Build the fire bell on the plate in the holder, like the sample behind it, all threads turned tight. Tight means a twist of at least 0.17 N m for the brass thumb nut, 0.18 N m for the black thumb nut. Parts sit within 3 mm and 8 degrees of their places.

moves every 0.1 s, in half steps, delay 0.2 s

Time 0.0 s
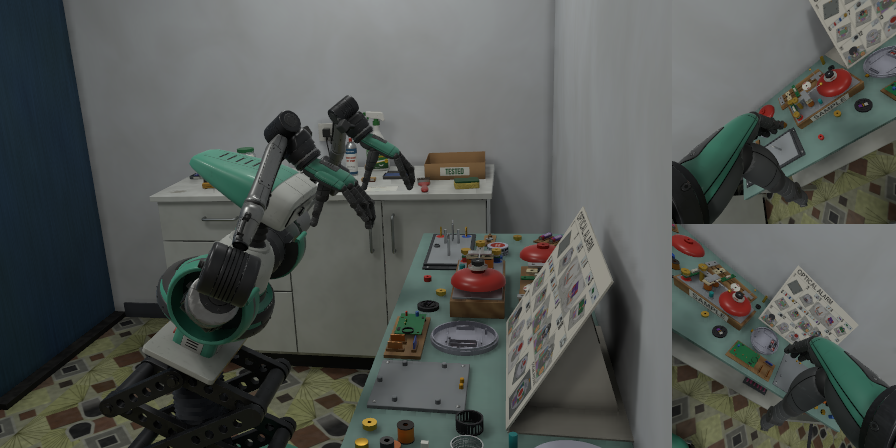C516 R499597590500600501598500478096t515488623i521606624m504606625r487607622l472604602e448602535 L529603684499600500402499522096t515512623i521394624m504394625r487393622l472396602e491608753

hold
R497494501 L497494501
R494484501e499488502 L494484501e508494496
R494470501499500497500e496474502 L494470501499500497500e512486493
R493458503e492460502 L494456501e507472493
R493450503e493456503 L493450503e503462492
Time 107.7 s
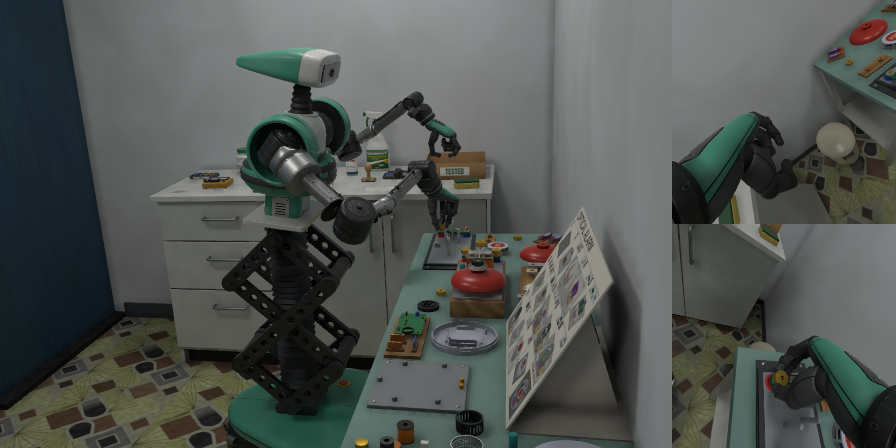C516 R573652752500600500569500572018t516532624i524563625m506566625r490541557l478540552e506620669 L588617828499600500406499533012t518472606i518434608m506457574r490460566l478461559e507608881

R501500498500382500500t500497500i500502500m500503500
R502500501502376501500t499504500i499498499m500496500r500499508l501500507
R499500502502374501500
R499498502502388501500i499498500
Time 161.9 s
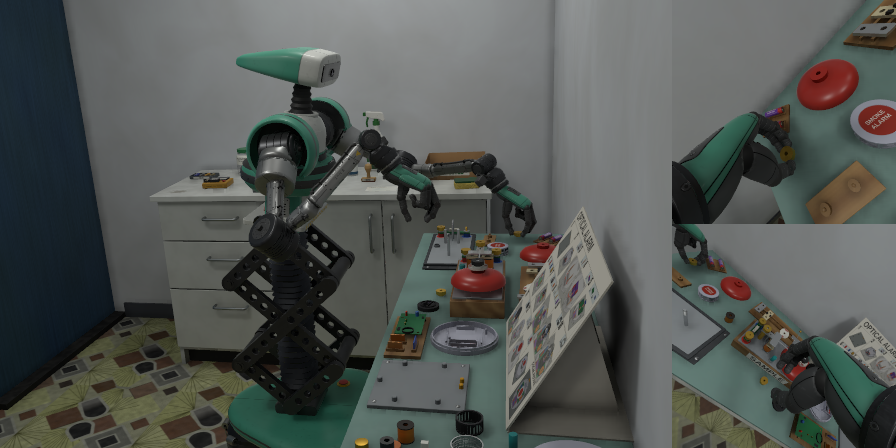C516 R544616653499600500599501484029t515525624i524569625m507570626r490540566l478539559e457622649 L627657741499600500412499547018t515469624i523436625m506437624r490459557l478459552e549618814

L413474522502528501500t500493498i500504499m500503499r500499499l500499499e487514566
L404486525501530503500t501492497i499505498m500504498r500499499
L402488524501530503500t501491497
L405490523501530503500t501490498i499506499m500505499
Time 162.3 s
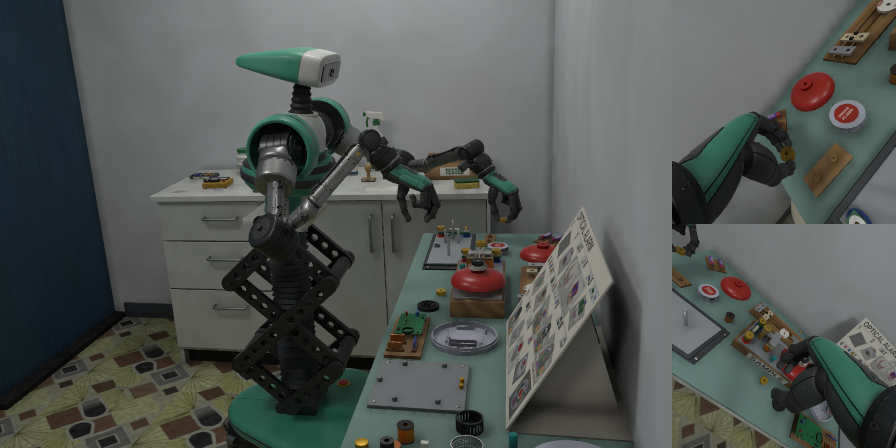C516 R544616653499600500599501484029t515525624i524569625m507570626r490540566l478539559e457622649 L612647744500600501420499560018t515469624i524436625m506436625r490458556l478458551e547621828

L409492521501530503500m500504499
L434508516501522503500
L462522511499512502500
L485522504
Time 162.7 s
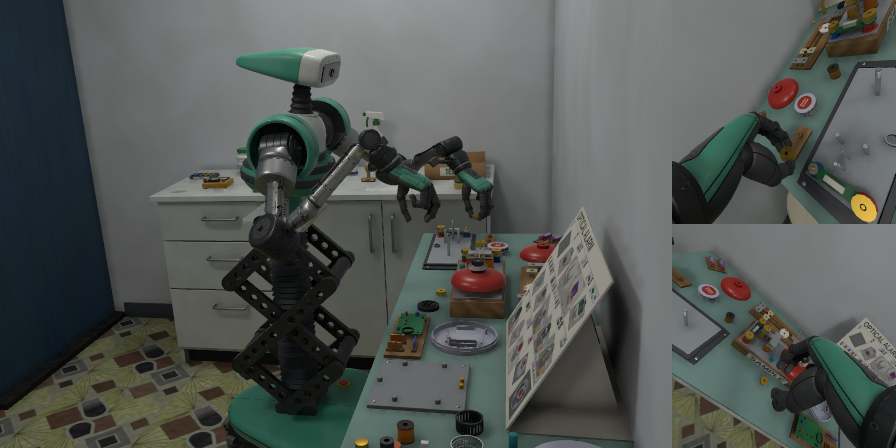C516 R544616653499600500599501484029t515525624i524569625m507570626r490540566l478539559e457622649 L594645748499600501434499575017t515469624i524436626m507437625r490457556l478458551e542623838

Lt501494498i500504499m500503499
L498500499
hold
L500500500
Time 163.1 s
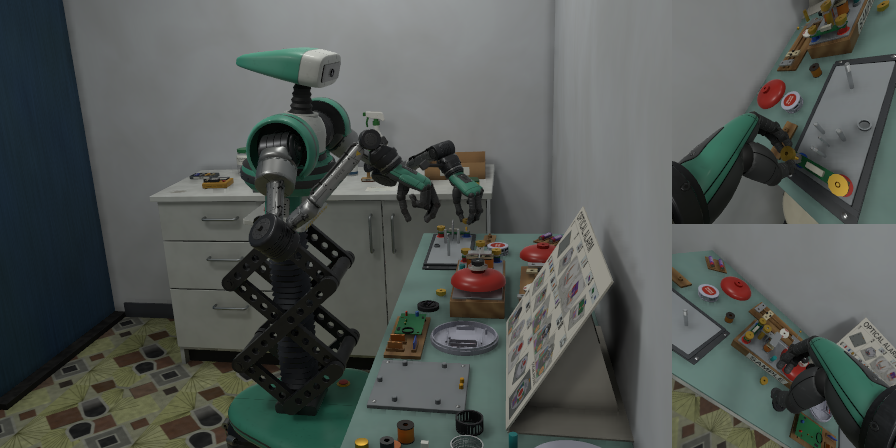C516 R544616653499600500599501484029t515525624i524569625m507570626r490540566l478539559e457622649 L591648749499600500436499577018t515469624i524436626m507437625r490457556l478458551e540625840

L499506502
L499512502
L499514502
L501512503
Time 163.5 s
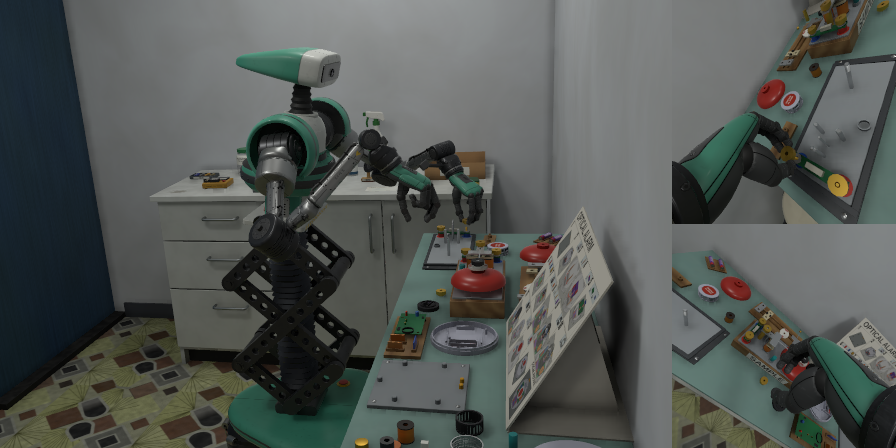C516 R544616653499600500599501484029t515525624i524569625m507570626r490540566l478539559e457622649 L591649749498600500436499577018t515469624i524436626m507437625r490457556l478458551e540625840

L501510503
L500510500
L500510500
L500508500
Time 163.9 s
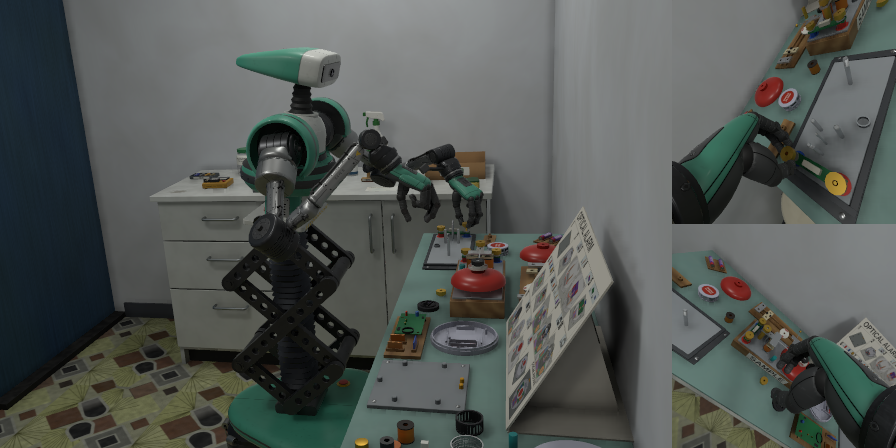C516 R544616653499600500599501484029t515525624i524569625m507570626r490540566l478539559e457622649 L591651749498600500436499577018t515469624i524436626m507437625r490457556l478458551e539626841

L500504500
hold
hold
L498500499501550498500
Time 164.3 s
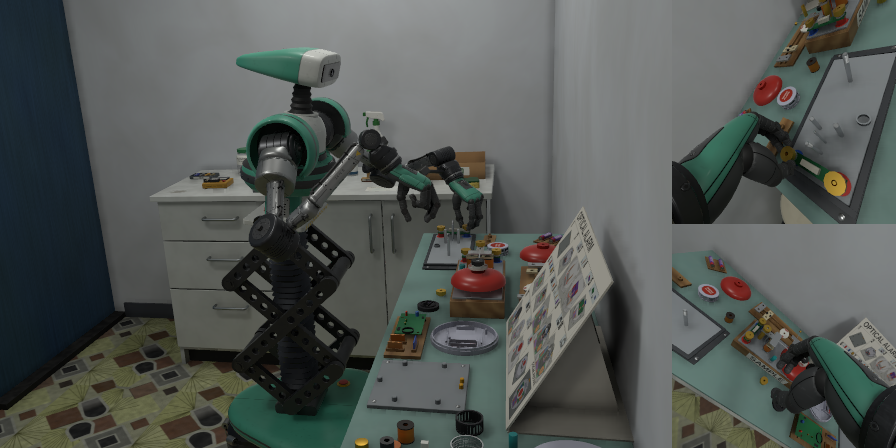C516 R544616653499600500599501484029t515525624i524569625m507570626r490540566l478539559e457622649 L591653749498600500436499577018t515469624i524436626m507437625r490457556l478458551e539626841

L499500497501598498500t501492498
L501500498501622498500
L501498498498624499500t501491498i499505499
L501498498497626501500t501489497i499506498m499504498
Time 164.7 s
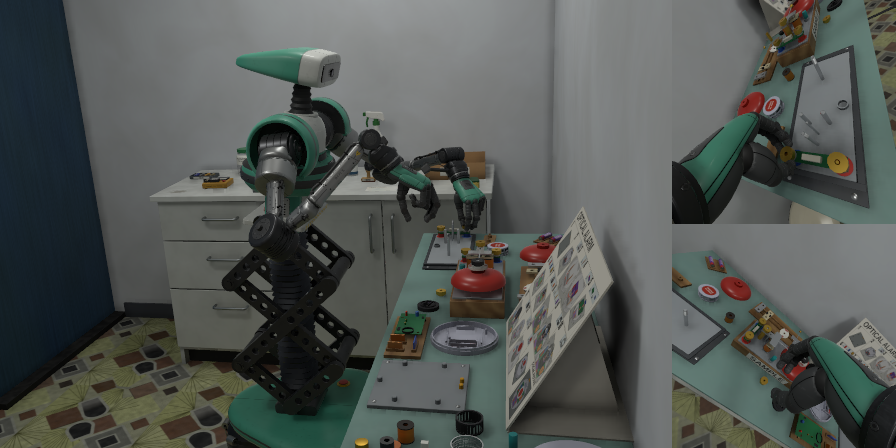C516 R544616653499600500599501484029t515525624i524569625m507570626r490540566l478539559e457622649 L591653749499600502484498599018t515469624i524436626m507437625r490457556l478458551e543622839

L499498497497618501500t501492498i499505499m500503499
L498498499498580499500t500497500i500502500m500501500
L498498499500528500500t500501500i500499500m501499500
L497500501501460498500t499501500i500498500m500498500
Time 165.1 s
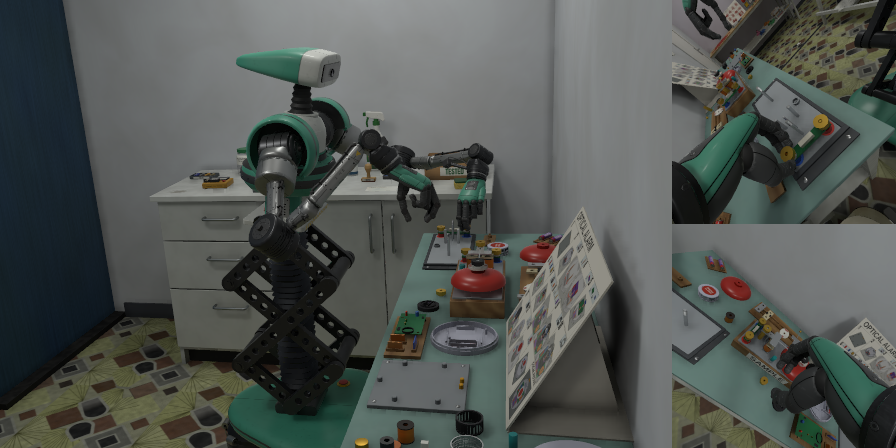C516 R544616653499600500599501484029t515525624i524569625m507570626r490540566l478539559e457622649 L591653749500600500553500585018t516470624i524436626m506438625r490457556l478458551e549616828

L499500502501408498500t499501499i500497500m500497500
L498500503500382500500t500501499i500497500m500496500
L499498502500376500500t500499500i499504500m500502501r500502510l501503509
L498498499498374499500t500501501i499507500m500504501
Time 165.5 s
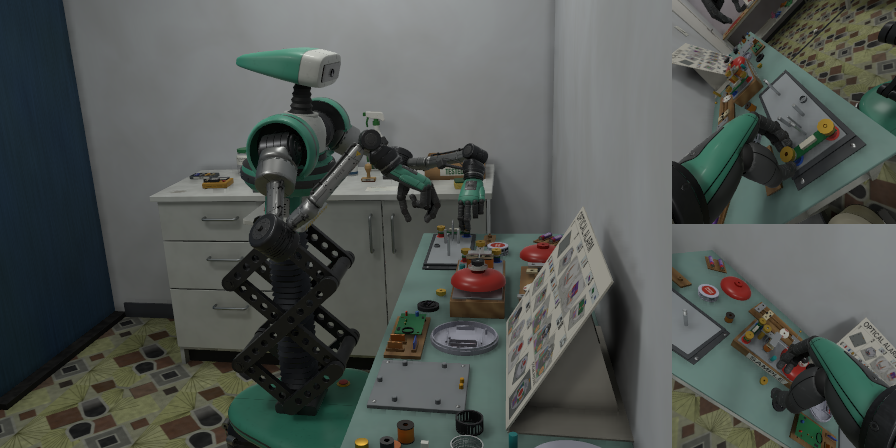C516 R544616653499600500599501484029t515525624i524569625m507570626r490540566l478539559e457622649 L591653749500600501522499598022t515472624i524434626m506435625r490457556l478458551e548618831

L497498498498382499500
L498498499498422499500t500498500i500503499m500501499
L502498501498472499500t500493498i499503498m500503498r500500499l500500499
L502500501500540500500t501488497i499505498m499506497r500500497l501500497
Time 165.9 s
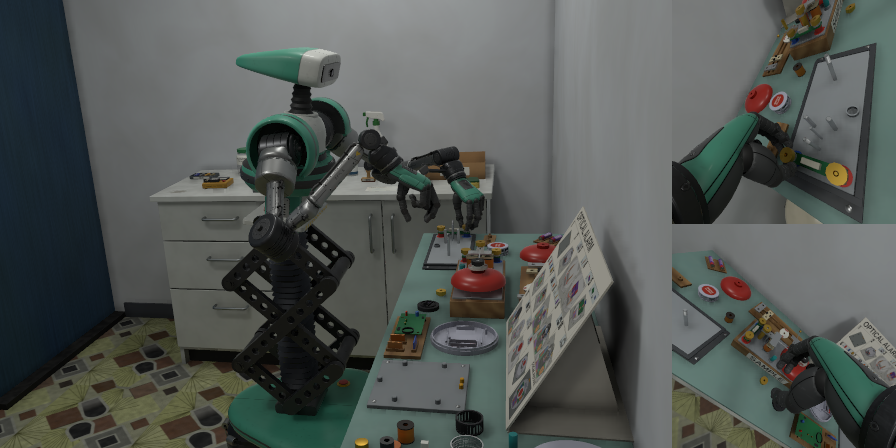C516 R544616653499600500599501484029t515525624i524569625m507570626r490540566l478539559e457622649 L591653749499600501440499580020t515472625i524439626m507436626r490459566l479461560e540624841

L501500503500592500500t501488496i499506498m499507497
L503500502500618500500i499507498r500500497l501499497
L503500502500624500500t499490497m500507498r500500497
L503498499500626500500l500500498
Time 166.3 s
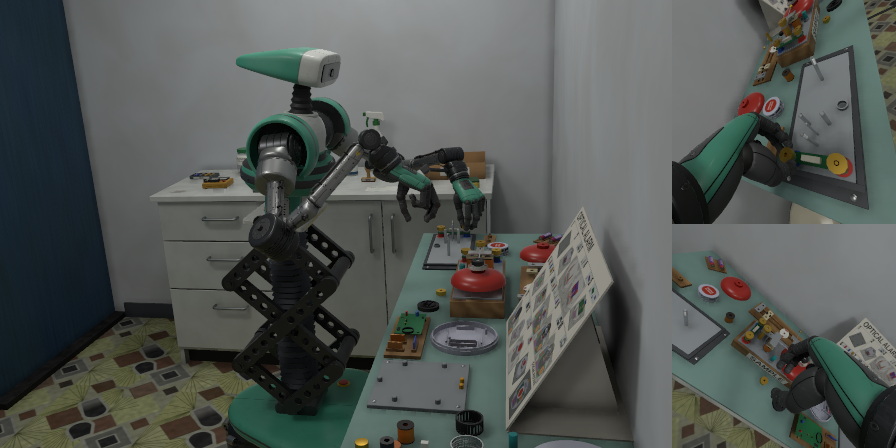C516 R544616653499600500599500484029t515525624i524569625m507570626r490540566l478539559e457622649 L591653749500600501474499596016t517469624i524438625m506437625r490459563l479461557e542622842

L503498499497620501500t498492498i499506498m500505498l500500498
L503498499497580501500t499497499i500502499m500501499r500500501l500500501
L503498499499530502500t500500499i500499500m500499500
L502498501500462500500t500501500i500498500m500498500
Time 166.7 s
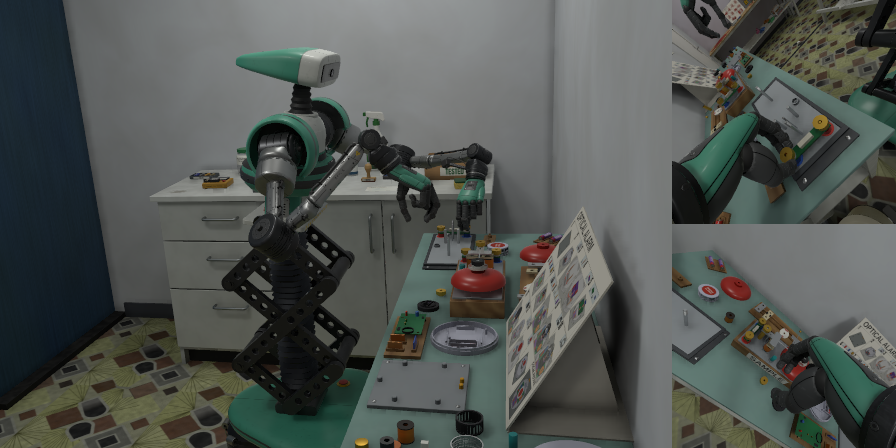C516 R544616653499600500599501484029t515525624i524569625m507570626r490540566l478539560e457622649 L591653749500600500556500583017t518470624i524438625m506437625r490459561l479460554e551614826

L502498501500410500500t499502500i500498500m500498500
L499500502500382500500t499502500i500498500m500497500
L497498501498376499500t497499501i500501500m500503500r500500504l500501504
L496498499497378501500t498497501i500501500m500505500
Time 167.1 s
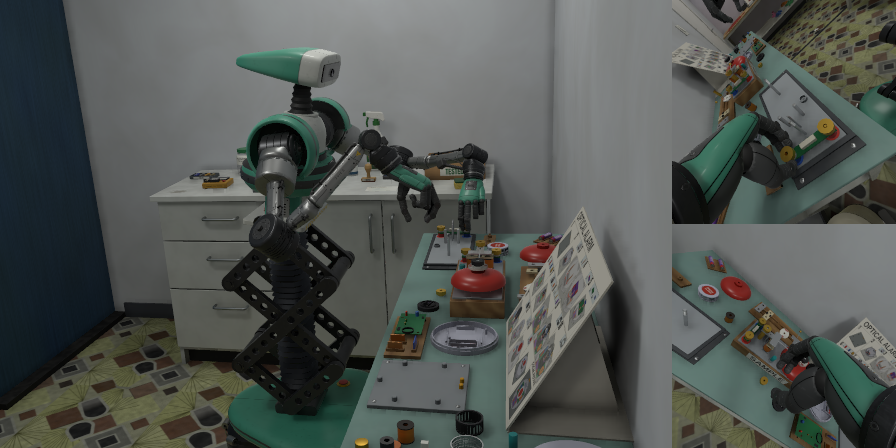C516 R544616653499600500599501484029t515525624i524569625m507570626r490540566l478539559e457622649 L591653749500600502511498599022t517472624i524435626m506435625r490459562l479460556e546619836

L497498498497386501500
L500498500499422502500t500495500m500500499
L500500500500468500500t501495499i499503500m500502499
L500500500502532501500t502490497i499505499m500504498r500500498l500499498
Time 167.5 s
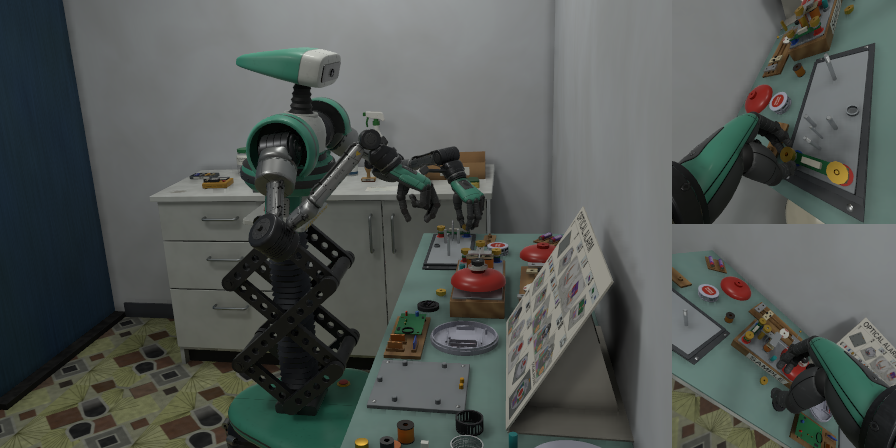C516 R544616653499600500599501484029t515525624i524569625m507570626r490540566l478539559e457622649 L591653749500600500441500580020t514471625i524435626m506437626r490459566l479461560e541623843

L500502500503588499500t502489496i499506498m500506498r500500497l501500497
L501500498500618500500t501491497m500505498l501499497e526478472
L501500498499624502500t500491497i499507498r500500497l501499497
L500500500499624502500t500489497r500500497
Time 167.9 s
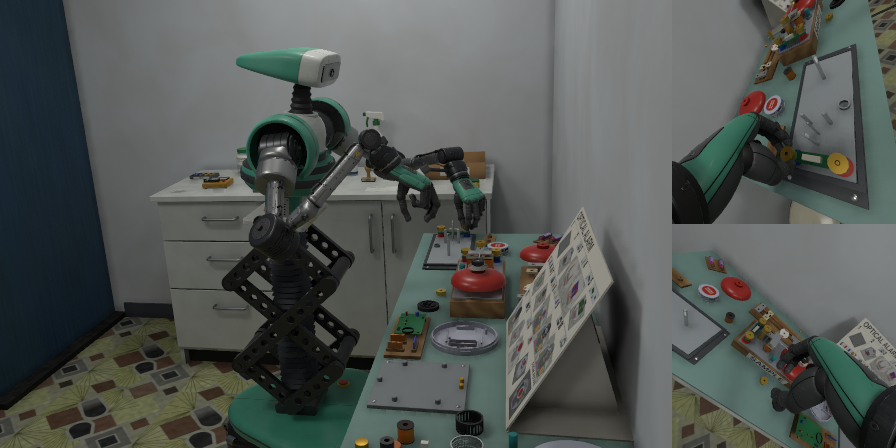C516 R544616653499600500599501484029t515525624i524569625m507570626r490540566l478539559e457622649 L591653749500600502483498598017t516469624i524436625m506438625r490459563l479461557e544619841

L500500500498620499500t500490498i499506499r500500498
L500498500498584499500t500496499i500502499m500501499r500500501l500501500
L500498500500534500500t500501500i500499500m500499500l500501501
L499500502500466500500t500501500i500498500m500498500
